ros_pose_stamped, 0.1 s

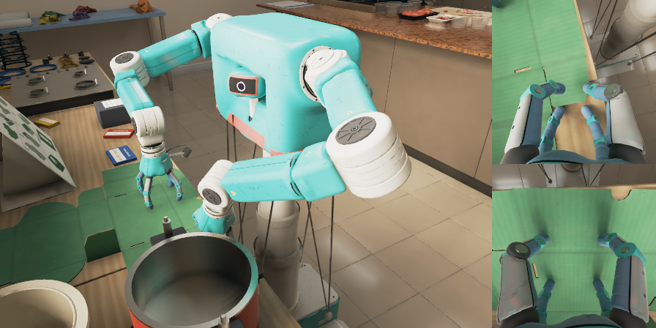R 377 -2 15, 1 1 -100, 73 68 1, 96, tips 0 -55 123, 53 0 123, 0 54 123, -55 0 123. L 326 235 22, -2 -43 -90, -88 -43 22, 44, tips 0 27 123, 26 0 123, 0 -31 125, -26 0 123. Base. Camera 563 896 607, -39 -77 -50, -88 47 -4
right_pose: {position: {x: 0.3772, y: -0.0024, z: 0.0148}, orientation: {x: 0.397, y: 0.918, z: 0.004, w: 0.001}}
right_gripper: {position: 0.0957}
right_thumb: {thumb_x: 0.0000, thumb_y: -0.0546, thumb_z: 0.1235}
right_index: {index_x: 0.0531, index_y: 0.0000, index_z: 0.1231}
right_middle: {middle_x: 0.0000, middle_y: 0.0545, middle_z: 0.1232}
right_ring: {ring_x: -0.0555, ring_y: 0.0000, ring_z: 0.1231}
left_pose: {position: {x: 0.3261, y: 0.2350, z: 0.0215}, orientation: {x: 0.839, y: -0.497, z: 0.104, w: 0.195}}
left_gripper: {position: 0.0443}
left_thumb: {thumb_x: 0.0000, thumb_y: 0.0271, thumb_z: 0.1233}
left_index: {index_x: 0.0261, index_y: 0.0000, index_z: 0.1226}
left_middle: {middle_x: 0.0000, middle_y: -0.0307, middle_z: 0.1252}
left_ring: {ring_x: -0.0258, ring_y: 0.0000, ring_z: 0.1235}
base: {forward: 0.0000, left: 0.0000, turn_left: 0.000}

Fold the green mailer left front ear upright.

right_pose: {position: {x: 0.3773, y: -0.0026, z: 0.0014}, orientation: {x: 0.398, y: 0.917, z: 0.004, w: 0.003}}
right_gripper: {position: 0.0955}
right_thumb: {thumb_x: 0.0000, thumb_y: -0.0541, thumb_z: 0.1231}
right_index: {index_x: 0.0558, index_y: 0.0000, index_z: 0.1240}
right_middle: {middle_x: 0.0000, middle_y: 0.0549, middle_z: 0.1231}
right_ring: {ring_x: -0.0520, ring_y: 0.0000, ring_z: 0.1248}
left_pose: {position: {x: 0.3276, y: 0.2266, z: 0.0237}, orientation: {x: 0.836, y: -0.489, z: 0.177, w: 0.177}}
left_gripper: {position: 0.0321}
left_thumb: {thumb_x: 0.0000, thumb_y: 0.0272, thumb_z: 0.1233}
left_index: {index_x: 0.0264, index_y: 0.0000, index_z: 0.1227}
left_middle: {middle_x: 0.0000, middle_y: -0.0294, middle_z: 0.1254}
left_ring: {ring_x: -0.0280, ring_y: 0.0000, ring_z: 0.1245}
